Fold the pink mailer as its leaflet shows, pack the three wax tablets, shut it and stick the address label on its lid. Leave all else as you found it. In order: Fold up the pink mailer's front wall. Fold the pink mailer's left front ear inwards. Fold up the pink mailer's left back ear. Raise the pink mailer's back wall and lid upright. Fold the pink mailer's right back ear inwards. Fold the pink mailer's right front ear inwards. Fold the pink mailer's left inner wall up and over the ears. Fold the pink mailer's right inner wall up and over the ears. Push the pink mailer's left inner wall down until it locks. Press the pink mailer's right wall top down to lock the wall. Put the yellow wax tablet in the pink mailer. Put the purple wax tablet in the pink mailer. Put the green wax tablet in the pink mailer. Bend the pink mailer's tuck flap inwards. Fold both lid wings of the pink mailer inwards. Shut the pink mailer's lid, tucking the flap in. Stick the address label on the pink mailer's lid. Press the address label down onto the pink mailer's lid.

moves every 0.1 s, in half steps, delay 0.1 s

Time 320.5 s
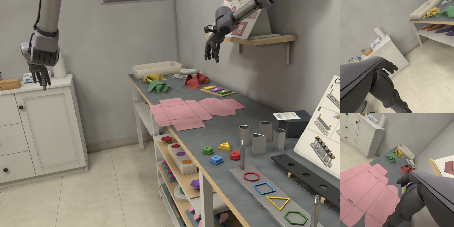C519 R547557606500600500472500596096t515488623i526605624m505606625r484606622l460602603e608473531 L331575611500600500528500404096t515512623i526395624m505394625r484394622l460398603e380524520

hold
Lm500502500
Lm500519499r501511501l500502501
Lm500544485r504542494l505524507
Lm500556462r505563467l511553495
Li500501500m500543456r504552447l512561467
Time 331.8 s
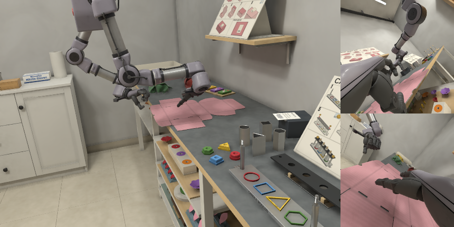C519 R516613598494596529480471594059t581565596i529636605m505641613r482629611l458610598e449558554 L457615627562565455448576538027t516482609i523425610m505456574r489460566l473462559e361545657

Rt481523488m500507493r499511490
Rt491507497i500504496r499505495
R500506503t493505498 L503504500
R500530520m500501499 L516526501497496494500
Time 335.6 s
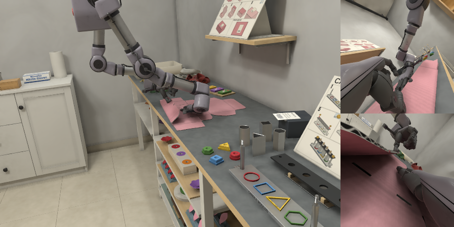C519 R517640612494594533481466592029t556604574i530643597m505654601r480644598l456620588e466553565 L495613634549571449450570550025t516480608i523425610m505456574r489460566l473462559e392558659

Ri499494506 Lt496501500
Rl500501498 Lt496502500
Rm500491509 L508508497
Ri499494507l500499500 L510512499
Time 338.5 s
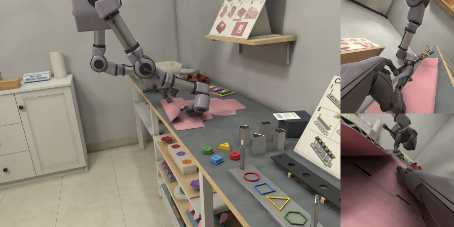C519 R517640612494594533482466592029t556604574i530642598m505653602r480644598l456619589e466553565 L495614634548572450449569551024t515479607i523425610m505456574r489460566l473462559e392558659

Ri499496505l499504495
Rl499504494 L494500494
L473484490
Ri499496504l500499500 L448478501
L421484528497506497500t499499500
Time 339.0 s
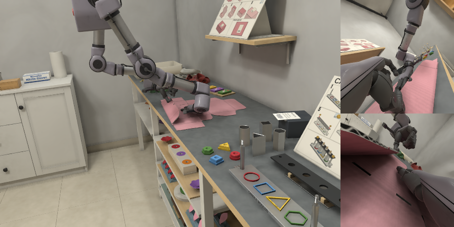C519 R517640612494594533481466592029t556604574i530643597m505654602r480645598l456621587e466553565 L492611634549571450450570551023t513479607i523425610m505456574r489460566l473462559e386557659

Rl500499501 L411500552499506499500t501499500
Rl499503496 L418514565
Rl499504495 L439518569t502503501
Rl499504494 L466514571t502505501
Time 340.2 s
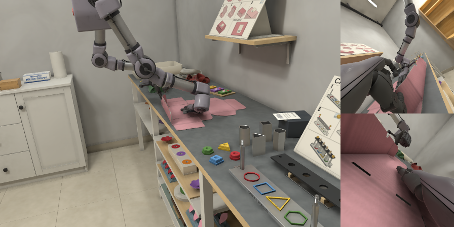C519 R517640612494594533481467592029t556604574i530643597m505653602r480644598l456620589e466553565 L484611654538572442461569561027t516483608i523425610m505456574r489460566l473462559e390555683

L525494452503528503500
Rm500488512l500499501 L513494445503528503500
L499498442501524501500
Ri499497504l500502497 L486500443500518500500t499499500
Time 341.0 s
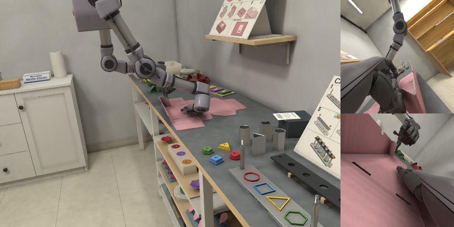C519 R517640612494594533481467592029t556604574i530643597m505654602r480645597l456620588e466553565 L486610633519574436480567571027t514483608i523425610m505456574r489460566l473462559e404560666

Rl500499500 L470512479
hold
Ri499497503l500499501 L494502500
Rl499503496
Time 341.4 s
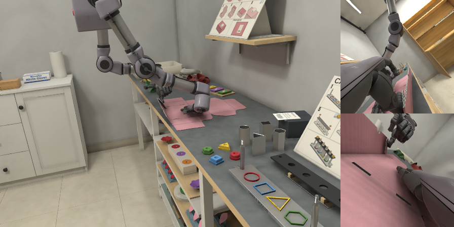C519 R517640612494594533481467592029t556604574i530643597m505654602r480645597l456619589e466553565 L481612629519574436480567571026t515482608i523425610m505456574r489460566l473462559e399559662

Rl499504495 Lt501500501
Rr500499502l499504494
Rl499503495
Rl500499500 L494502497t501501500
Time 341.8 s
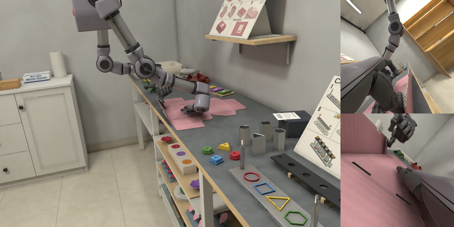C519 R517640612494594533481467592029t556604574i530643597m505654602r480645597l456621588e466553565 L481612629519574436480567571026t515482609i523425610m505456574r489460566l473462559e399559662

Rm500487512 L493502499
Rl500499501
Rl499503496 Lt501500499
Rr500498502l499504495
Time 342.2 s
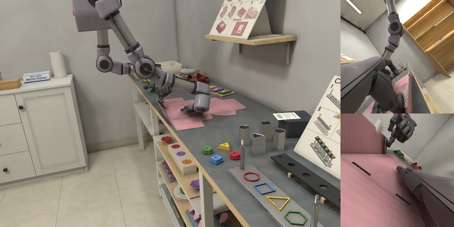C519 R517640612494594533481467592029t556604574i530643597m505653602r480645598l457619590e466553565 L481612629518574436480567571027t515483609i523425610m505456574r489460566l473462559e399559662

Rl499504494 L500498500
L514486511500502500500t501500500
Rr501500500l500499500 L525470523500498500500t501499500
L517452525497480500500
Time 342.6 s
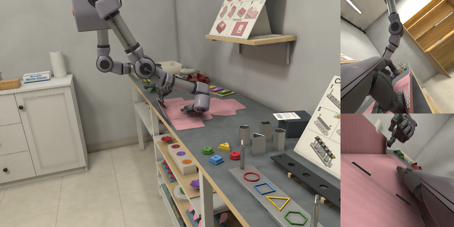C519 R517640612494594533481467592029t556604574i530643597m505653602r480645598l456621587e466553565 L483610630518574436480567572027t516482608i523425610m505456574r489460566l473462559e401560664

L492444517494460497500
Rm500488512l499503495 L446468508494448497500t499500500
Rl499504495 L419500504493446496500t499501500
Rl499504494 L441548503494458497500
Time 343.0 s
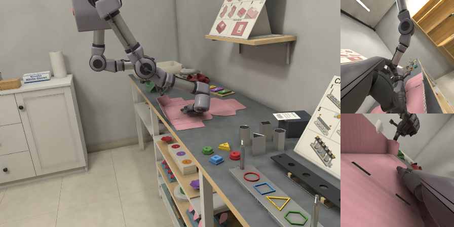C519 R517640612494594533481467592029t556604574i530643597m505653602r480645597l456619589e466553565 L481602634534573440465569563026t516482608i523425610m505456574r489460566l473462559e385556665

Rm500487513l499503496 L482576504499472499500
Rl500499500 L518548504499486499500
R492514494 L531514506500494500500t498506502
Rl500499501 L540502500t496512504
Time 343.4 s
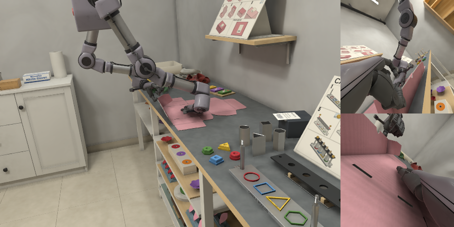C519 R517640612494594533482466593029t556604574i530643597m505654602r480645597l456619589e466552565 L476610636547571448452571552016t519471605i523425610m505456574r489460566l473462559e376553664

Rl499503496 L534498503500502500500t496516505
Rl499504495 L496482521504504504500t497518505
Rl499504494 L465464544510506510500t497520504
Rr500499501l499503495 L487464566517508514500t498512502
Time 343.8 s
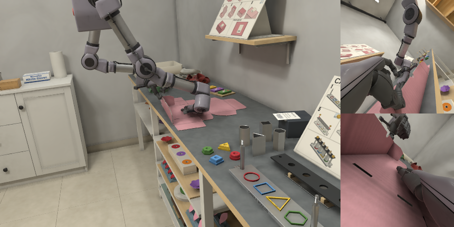C519 R518640612494594533482467592030t556604574i530643597m505654601r480645597l456620588e466553565 L480607638546572449452569554023t516478608i523425610m505456574r489460566l473462559e377554665

Rl500499500 L541476575524512518500t501498499
L585496576528512520500t501494499
Rr500498501l500499501 L598516567528510520500t501494499
Rl499503496 L603530561530510521500
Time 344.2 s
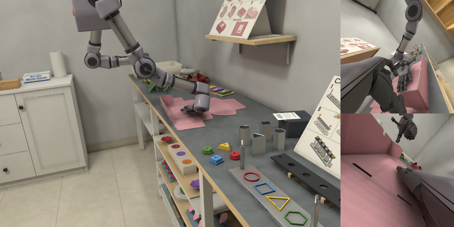C519 R517640612494594533481467592029t556604574i530643597m505654602r480645597l456619589e466553565 L485603653533584458449553567030t515486609i523425610m505456574r489460566l473462559e383555676

Rl499504495 L602538554530508521500
Rr500498502l499504494 L600552544528506520500
Rl499503496 L593566531528506520500
Ri499497504l500499500 L592574524530506518500
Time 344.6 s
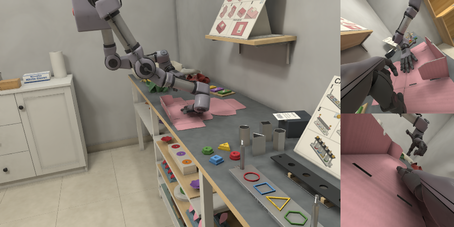C519 R517640612494594533481467592029t556604574i530643597m505654602r480644597l456621587e466553565 L506612666517595474447531579028t515483609i523425610m505456574r489460566l473462559e412559675

Rm500486512 L585572520527504516500
L551546511517502508500
Rl499503496 L514518503508500503500
Ri500498503m500486513l499504495
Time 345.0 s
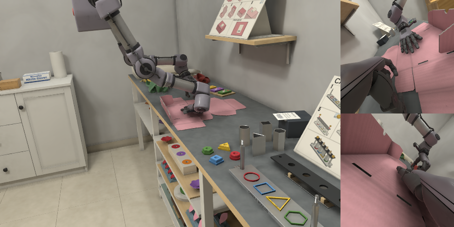C519 R518640612494594533481467592029t556604574i530643597m505653602r480644598l457619590e466553565 L523625671506599490447512584028t515483609i523425610m505456574r489460566l473462559e438555672

Rm500485514l499504494
Ri499497503l499503496 L497502500
Ri499495505m500485514l500499500 L493512499
L490522499500498500500
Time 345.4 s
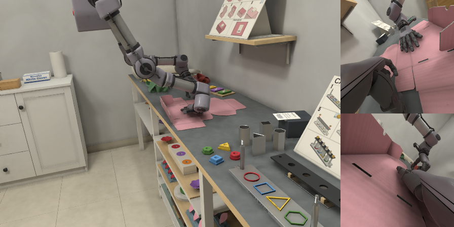C519 R517640612494594533481467592029t556604574i530643597m505653602r480644597l456620588e466553565 L523626671506599491447510584028t515483609i523425610m505456574r489460566l473462559e438555672

Ri500498502r500499502l500502497 L493524499
Rl499504495 L497518497
Rr500499503 L497510497
Rr500500501
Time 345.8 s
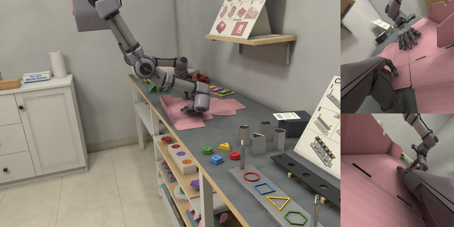C519 R517640612494594533481466592029t556604574i530643597m505653602r480644598l456619589e466553565 L522629671505599491446510584028t516483608i523425610m505456574r489460566l473462559e439555672

Rm500486514l500499500 Lt499499501
Rr500501499
Rm500486514r500500501l500502497 L496508496t499499501
Rr501500500 L497506492
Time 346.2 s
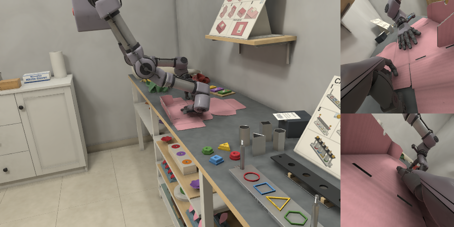C519 R517640612494594533481466592029t556604574i530643597m505653602r480645598l456619590e466553565 L522629671505600492446509584028t516483608i523425610m505456574r489460566l473462559e438555671

Rm500487513l499504495 L499502487
Rr500501499 L499502484t499498502
Rm500487512l499502497 L499502487t500498501
Rm500488512l500499501 L497498492494500497500
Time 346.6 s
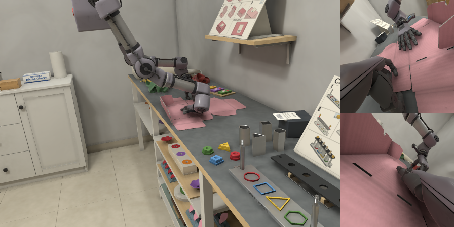C519 R517640612494594533481467592030t556604574i530644596m505654601r480646597l456621588e466553565 L522629670505600492446510584027t515483608i523425610m505456574r489460566l473462559e439555670

Rr500500499 L496492496492500494500
Rm500486513l499502497 L496484499487500493500t501499500
Rl499503496 L497478500484500490500
Ri499497503r500500499l499503495 L497472497479500487500t502499500
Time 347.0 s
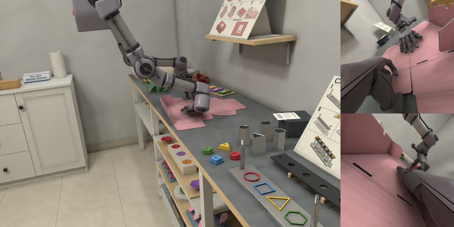C519 R517640612494594533481467592030t556604574i530644596m505654601r480645597l456619589e466553565 L522627668509599487447516583027t514482609i523425610m505456574r489460566l473462559e437555672

Rm500486513r500499501 L497468494473500484500
Rr500500499 L497462492472500483500t500501499
Rl500502497 L499460487472500483500
Ri499497503r500501498l500499501 L499464479475500483500
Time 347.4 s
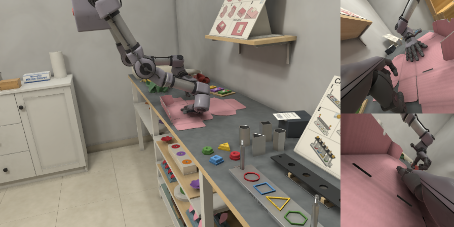C519 R517640612494594533481466592029t556604574i530643597m505653602r480644598l456620588e466553565 L523620667519593470449535579026t516482609i523425610m505456574r489460566l473462559e432556677

Rr500501498 L499470473479500487500
Ri499497504r500501497l499502497 L501476465483500492500
Ri499498503r500501497l499504495 L506484458489500494500
Ri499497504r500501497 L506496452493500496500
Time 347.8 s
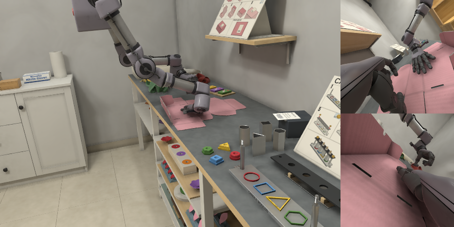C519 R517640612494594533481466592029t556604574i530643597m505653602r480644598l456619589e466553565 L524612660529585456454553571027t515483608i523425610m505456574r489460566l473462559e429557677

Ri499497503r500502495 L507504448
Rr500503494l500499500 L507510448
Rr500504493 L506518449
Rr500500501 L504526453
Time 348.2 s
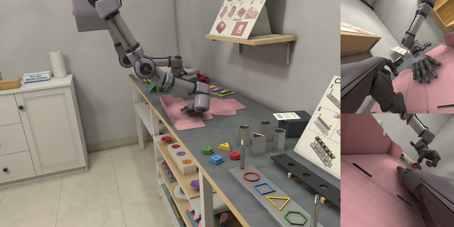C519 R517640612494594533481466592029t556604574i530643597m505653602r480646595l456620588e466553565 L526612651530584454455555570027t515483608i523425610m505456574r489460566l473462559e430557672

Rm500487513r500498504l499503496 L506532458
Ri499498503l499504495 L506532469
Rr500498503l499504494 L501532479
L499526487
